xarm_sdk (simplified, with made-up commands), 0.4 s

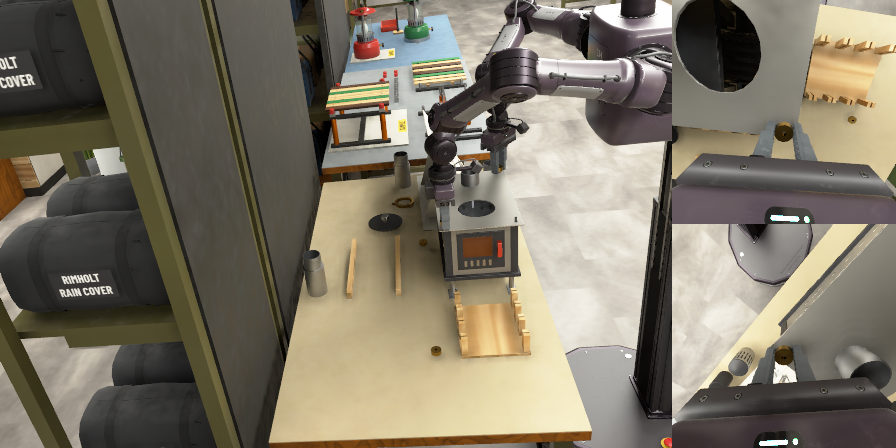R 332 -242 233, 0 0 -100, 68 73 0, 24. L 510 58 233, 0 0 -100, -4 100 0, 25. Base. Camera 568 1515 1061, 14 -87 -48, -99 -8 -14
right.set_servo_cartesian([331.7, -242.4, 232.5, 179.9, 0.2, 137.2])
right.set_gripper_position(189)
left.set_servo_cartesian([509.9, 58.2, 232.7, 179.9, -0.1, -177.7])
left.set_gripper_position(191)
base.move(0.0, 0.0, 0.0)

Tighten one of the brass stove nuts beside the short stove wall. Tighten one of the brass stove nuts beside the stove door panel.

right.set_servo_cartesian([331.6, -242.8, 232.8, 179.9, -0.3, 82.1])
right.set_gripper_position(0)
left.set_servo_cartesian([511.1, 57.5, 233.0, 180.0, -0.2, -231.9])
left.set_gripper_position(0)
base.move(-0.1, -0.1, 0.0)
